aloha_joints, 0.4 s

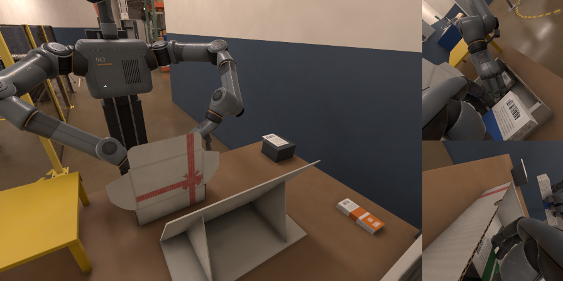R joints 66 50 -100 98 28 -13 9, 589 -28 39, 50 -1 -87, 3 100 0, 50, tips 17 13 124, 27 80 125, 6 77 124, -15 73 121. L joints 80 65 -102 80 -33 47 85, 588 157 150, 13 -1 -99, 3 100 0, 52, tips 17 -11 124, 26 -79 125, 6 -80 124, -16 -80 121. Torso joints 673. Base. Camera 1132 -127 563, -74 46 -50, 52 86 2
[1.388, 1.142, -1.777, 1.398, -0.578, 0.814, 1.480, 0.54, 0.017, -0.011, 0.124, 0.026, -0.079, 0.125, 0.006, -0.080, 0.124, -0.016, -0.080, 0.121, 1.149, 0.880, -1.737, 1.713, 0.484, -0.233, 0.163, 0.52, 0.017, 0.013, 0.124, 0.027, 0.080, 0.125, 0.006, 0.077, 0.124, -0.015, 0.073, 0.121, 0.673, 0.000, 0.000, 0.000]

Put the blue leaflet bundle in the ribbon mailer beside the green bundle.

[1.388, 1.140, -1.777, 1.394, -0.577, 0.816, 1.479, 0.38, 0.018, -0.032, 0.121, 0.025, -0.068, 0.123, 0.006, -0.073, 0.123, -0.015, -0.077, 0.121, 1.117, 0.859, -1.724, 1.681, 0.464, -0.225, 0.157, 0.36, 0.019, 0.032, 0.121, 0.026, 0.067, 0.123, 0.006, 0.072, 0.123, -0.015, 0.073, 0.121, 0.673, 0.000, 0.000, 0.000]
